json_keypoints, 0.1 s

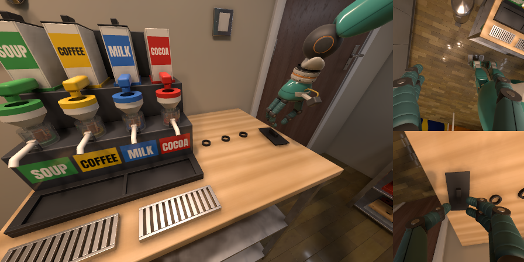R 328 -546 71, 15 -8 -98, 50 87 0, 28, tips 0 -23 146, 12 22 147, -12 22 146. L 265 339 361, 0 0 -100, 0 -100 0, 126, tips 0 75 145, 12 -74 147, -12 -74 147. Base. Head -38 31. Camera 179 -55 285, 67 -52 -52, -61 -79 0
{"right": {"points": [310.3, -535.9, 189.0, 316.5, -566.5, 70.7, 340.3, -525.2, 70.9], "thumb": [0.0, -23.0, 145.6], "index": [11.5, 22.0, 146.5], "middle": [-11.5, 21.6, 146.5]}, "left": {"points": [265.3, 339.0, 481.4, 265.4, 265.8, 361.5, 265.4, 411.9, 361.3], "thumb": [0.0, 75.1, 145.4], "index": [11.5, -74.0, 146.6], "middle": [-11.5, -74.0, 146.6]}, "base": [0.0, 0.0, 0.000], "head": [-0.661, 0.547]}

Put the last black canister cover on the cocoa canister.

{"right": {"points": [310.9, -535.0, 183.0, 317.1, -565.7, 64.8, 340.9, -524.4, 64.9], "thumb": [0.0, -23.1, 145.5], "index": [11.5, 21.2, 146.4], "middle": [-11.5, 20.8, 146.3]}, "base": [-0.1, 0.0, 0.000]}
